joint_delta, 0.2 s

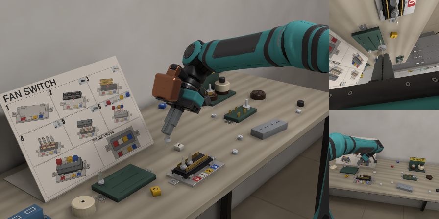R joints 26 -8 117 41 88 -116, 532 -65 135, 10 68 -73, -99 14 0, 1. Camera -122 951 715, 50 -77 -39, -84 -54 -3

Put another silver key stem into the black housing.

R575494530471528432499
